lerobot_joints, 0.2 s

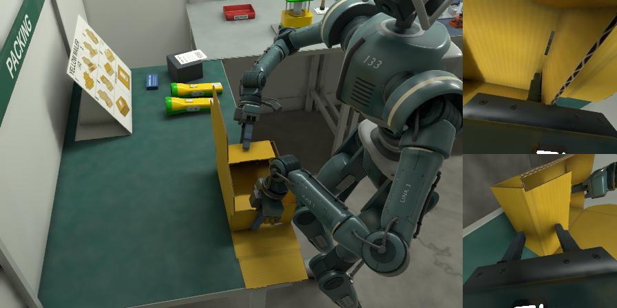R joints 29 54 -52 123 68 -46 58, 392 -85 881, 28 70 -66, -1 69 73, 61. L joints 41 44 -66 119 37 -86 66, 413 165 820, 33 0 -95, 0 100 0, 2. Torso joints 402. Base. Camera 603 864 1737, -13 -73 -67, -98 18 -1
{"right_j1.pos": 28.6, "right_j2.pos": 53.7, "right_j3.pos": -52.0, "right_j4.pos": 122.7, "right_j5.pos": 67.5, "right_j6.pos": -46.0, "right_j7.pos": 57.5, "right_grip.pos": 56, "left_j1.pos": 41.0, "left_j2.pos": 44.2, "left_j3.pos": -66.1, "left_j4.pos": 118.9, "left_j5.pos": 37.3, "left_j6.pos": -86.4, "left_j7.pos": 66.0, "left_grip.pos": 2, "t1.pos": 402.3, "forward.pos": 0.0, "left.pos": 0.0, "turn_left.pos": 0.0}

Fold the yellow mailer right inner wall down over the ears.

{"right_j1.pos": 34.6, "right_j2.pos": 48.8, "right_j3.pos": -55.1, "right_j4.pos": 121.9, "right_j5.pos": 60.2, "right_j6.pos": -59.0, "right_j7.pos": 63.4, "right_grip.pos": 47, "left_j1.pos": 39.7, "left_j2.pos": 44.4, "left_j3.pos": -67.2, "left_j4.pos": 117.8, "left_j5.pos": 34.7, "left_j6.pos": -84.0, "left_j7.pos": 66.0, "left_grip.pos": 0, "t1.pos": 401.1, "forward.pos": 0.0, "left.pos": -0.1, "turn_left.pos": 0.0}
